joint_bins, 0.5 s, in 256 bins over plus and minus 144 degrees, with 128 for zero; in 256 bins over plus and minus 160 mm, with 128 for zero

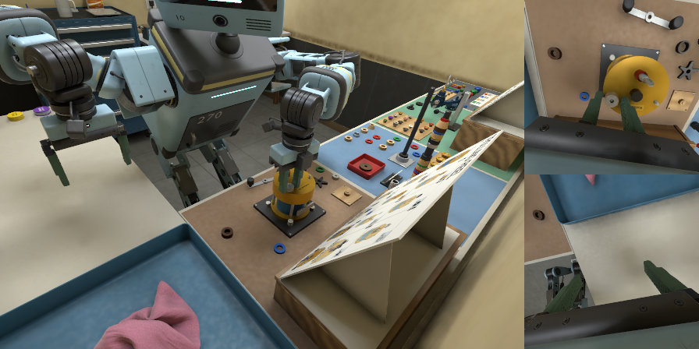R joints 68 128 -22 131 125 -82 20, 295 -439 211, 0 0 -100, 0 -100 0, 110. L joints 137 -2 -94 74 -76 89 68, 513 -76 128, 0 0 -100, 12 99 0, 33. Torso joints 289. Base. Camera 862 -513 577, -57 55 -61, 66 75 6

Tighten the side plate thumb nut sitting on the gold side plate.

128 128 128 128 128 128 128 255 130 128 125 128 131 126 180 76 128 128 128 128
